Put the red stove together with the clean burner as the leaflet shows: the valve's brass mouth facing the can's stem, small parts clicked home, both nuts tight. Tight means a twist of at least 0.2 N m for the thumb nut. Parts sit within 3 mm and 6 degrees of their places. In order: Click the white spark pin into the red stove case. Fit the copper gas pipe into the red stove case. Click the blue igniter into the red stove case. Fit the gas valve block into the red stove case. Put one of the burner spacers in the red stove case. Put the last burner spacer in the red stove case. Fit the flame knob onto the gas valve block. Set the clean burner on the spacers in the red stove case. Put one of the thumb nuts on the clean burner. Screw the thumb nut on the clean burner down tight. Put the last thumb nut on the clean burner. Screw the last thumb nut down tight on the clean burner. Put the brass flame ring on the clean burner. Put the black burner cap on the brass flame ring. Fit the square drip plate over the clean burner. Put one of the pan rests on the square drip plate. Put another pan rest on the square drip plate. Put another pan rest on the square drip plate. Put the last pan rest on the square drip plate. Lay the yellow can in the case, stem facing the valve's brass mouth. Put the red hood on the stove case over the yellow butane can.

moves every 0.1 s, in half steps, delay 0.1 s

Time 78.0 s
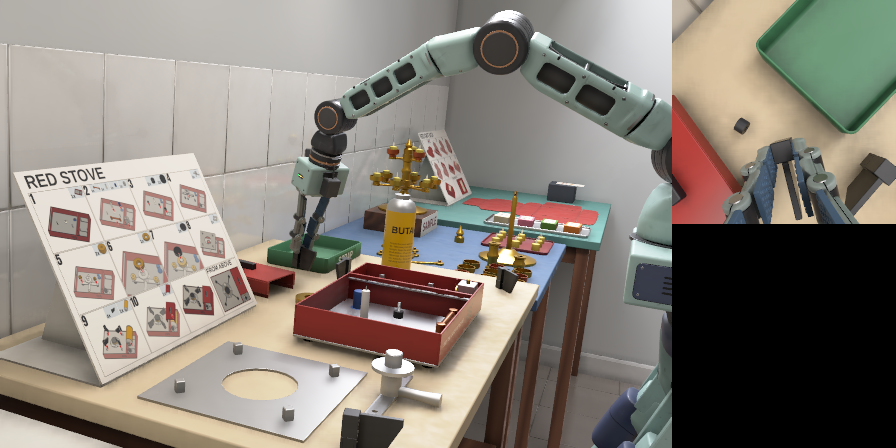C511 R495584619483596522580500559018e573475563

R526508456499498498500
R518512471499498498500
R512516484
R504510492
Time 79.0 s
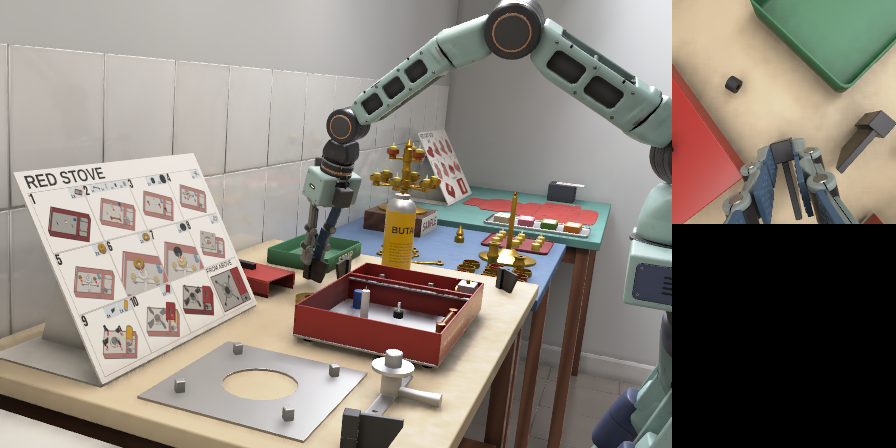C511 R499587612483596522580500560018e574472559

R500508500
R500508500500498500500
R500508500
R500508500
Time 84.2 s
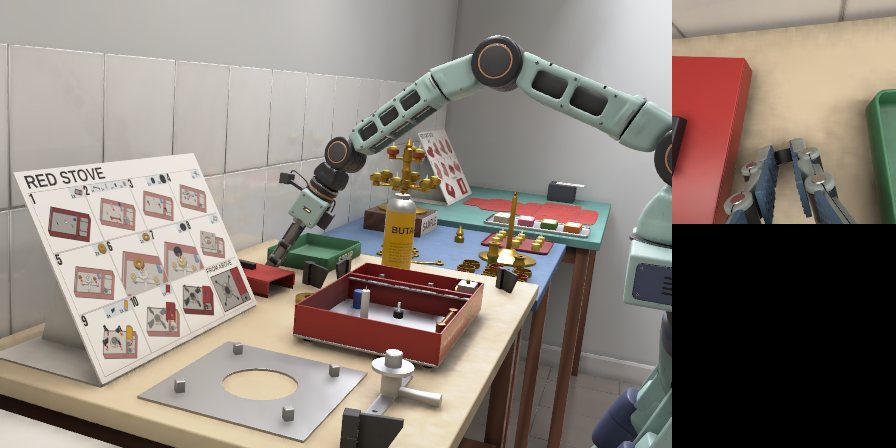C511 R478598624453588508517500598016e577486589

R501466497494508500500
R502452487484520497500
R505448475473532496500
R506454454467540494500
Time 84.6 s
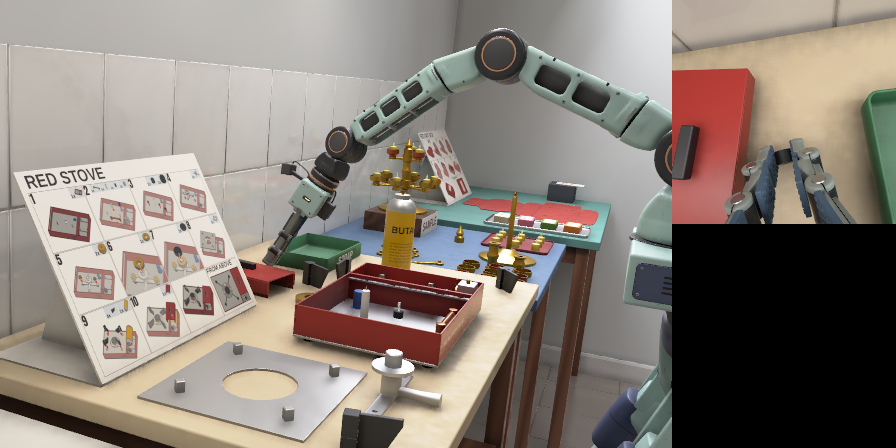C511 R478592623454588507525506597016e578482588

R511462436461546491500
R513472422461550490500
R513480418461552490500
R513488416460552488500
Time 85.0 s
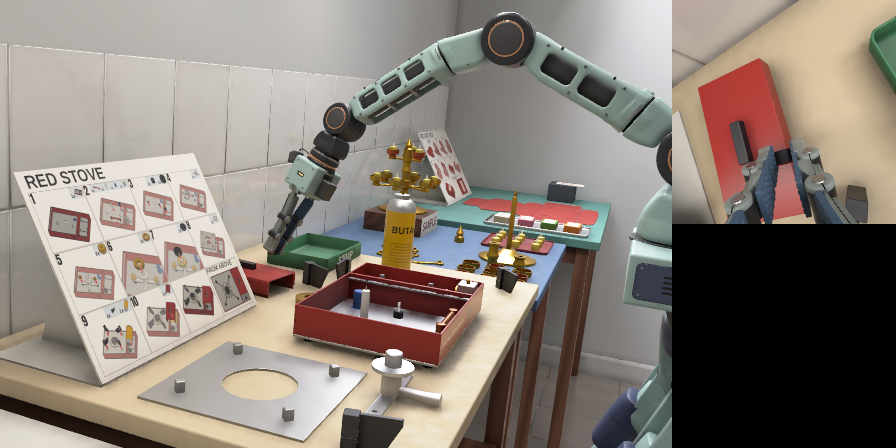C511 R481583607460591496561530574016e579474578

R512492414462552485500
R514498413463552483500
R514500413465552482500
R515504415464552480500
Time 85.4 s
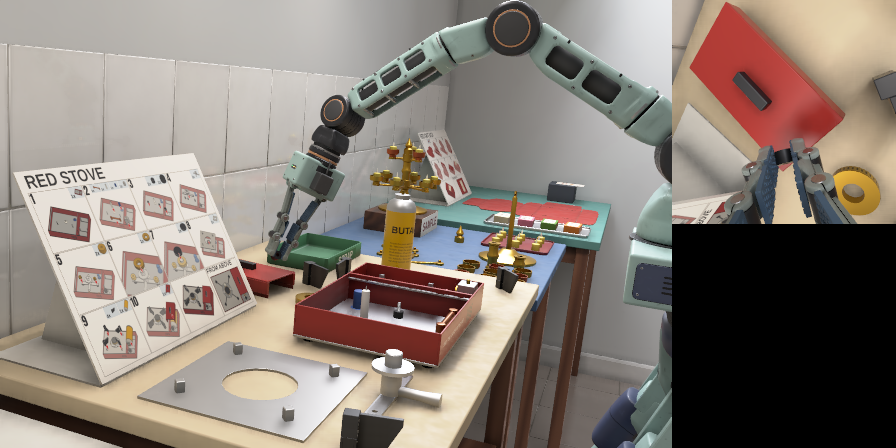C511 R484581589466593485587537534016e577471570

R513508416466552479500
R513514418467552477500
R512518420469550476500
R511524429472546478500
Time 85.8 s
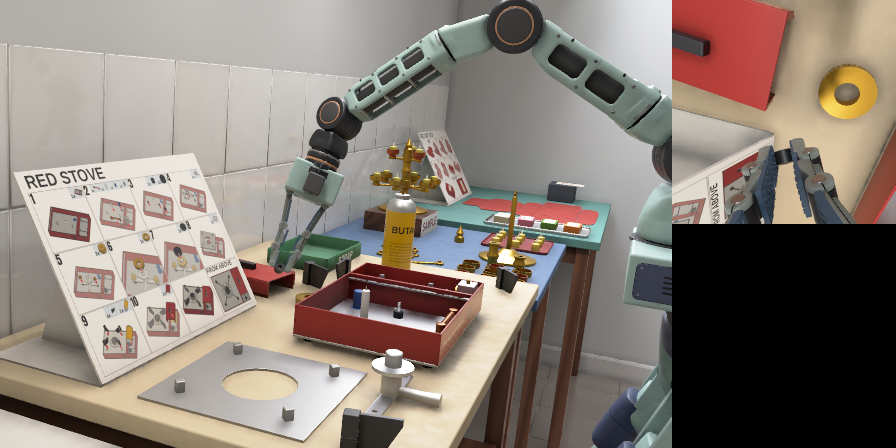C511 R486583571472593474596525488016e575471563

R511532442476540478500
R507536462480534483500
R503536476483528487500
R502530487488522489500
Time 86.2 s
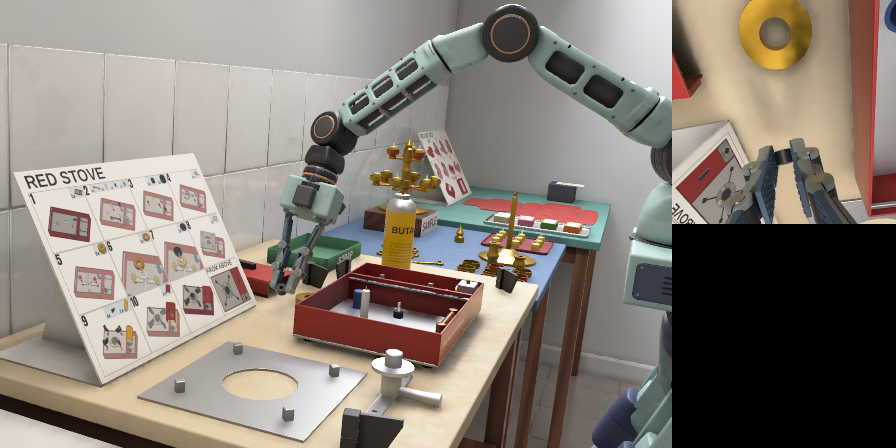C511 R488590560477591466590507458016e572476561

R501522496493514492500
R501512497496508495500
hold
R500500500
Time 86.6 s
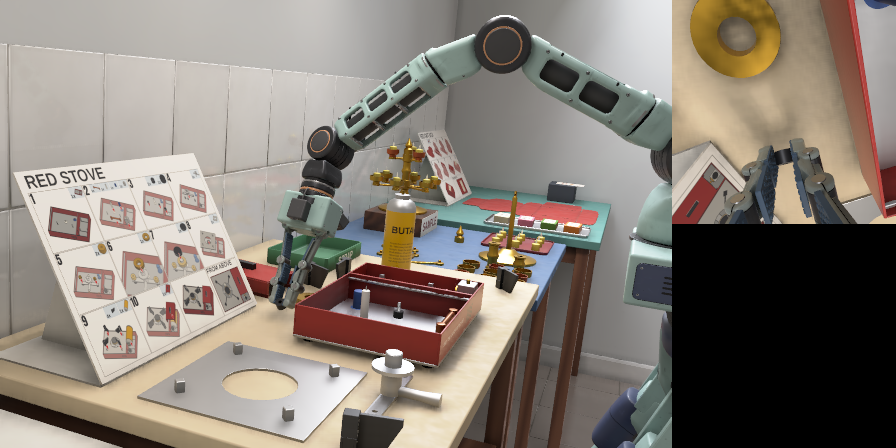C511 R488594558479591464586500449016e571479561

hold
hold
R500504500
R500506500
R500508500
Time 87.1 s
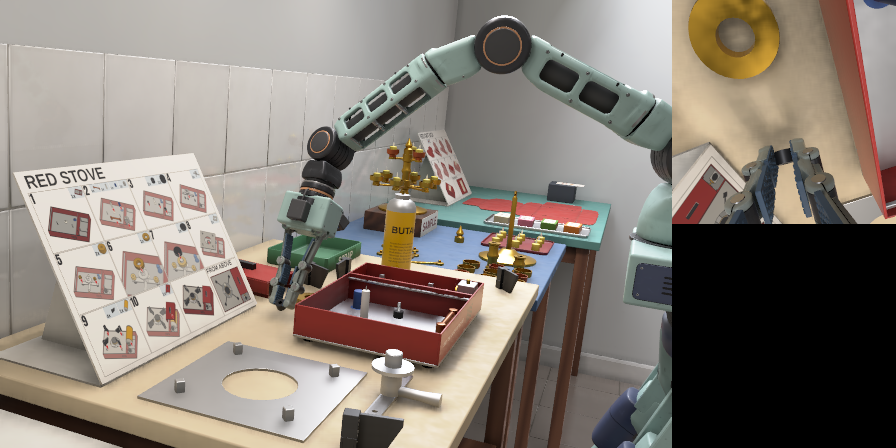C511 R488595558479591464586500449016e571479561

R500508500
R500508500
R500506500
R500508500
